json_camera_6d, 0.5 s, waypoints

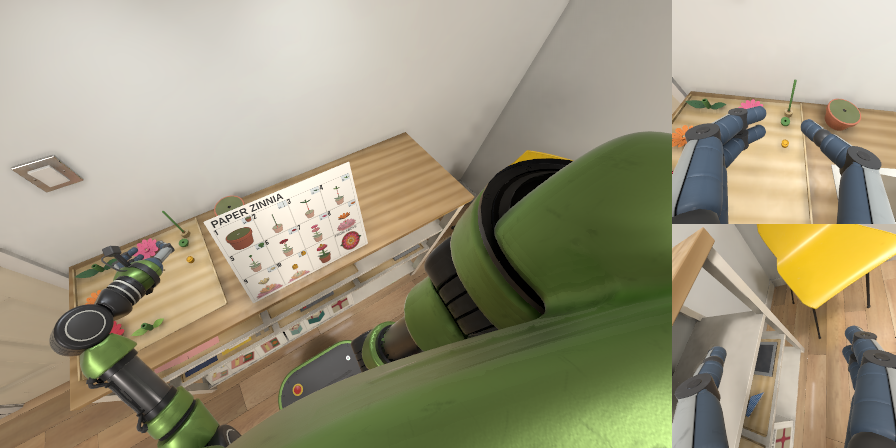R 441 139 924, 41 -22 88, 62 78 -10, 126, tips 0 -75 146, 12 74 147, -12 74 147. L -471 66 641, -42 -39 82, 87 -42 25, 38, tips 0 27 145, 12 -28 146, -12 -28 146. Base. Camera 1660, 0 -53 -85
{"right": {"position": [0.441, 0.139, 0.924], "rotation": [0.664, -0.589, -0.460, 0.622, 0.777, -0.098], "gripper": 0.126, "thumb": [0.000, -0.075, 0.146], "index": [0.012, 0.074, 0.147], "middle": [-0.012, 0.074, 0.147]}, "left": {"position": [-0.471, 0.066, 0.641], "rotation": [-0.250, -0.816, -0.522, 0.871, -0.425, 0.247], "gripper": 0.038, "thumb": [0.000, 0.027, 0.145], "index": [0.012, -0.028, 0.146], "middle": [-0.012, -0.028, 0.146]}, "base": [0.000, 0.000, 0.000]}

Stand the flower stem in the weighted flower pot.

{"right": {"position": [0.441, 0.140, 0.924], "rotation": [0.665, -0.588, -0.461, 0.621, 0.777, -0.097], "gripper": 0.126, "thumb": [0.000, -0.075, 0.146], "index": [0.012, 0.074, 0.147], "middle": [-0.012, 0.074, 0.147]}, "left": {"position": [-0.500, 0.031, 0.732], "rotation": [-0.051, -0.619, -0.784, 0.926, -0.322, 0.194], "gripper": 0.015, "thumb": [0.000, 0.017, 0.143], "index": [0.012, -0.018, 0.145], "middle": [-0.012, -0.018, 0.145]}, "base": [0.000, 0.001, 0.000]}
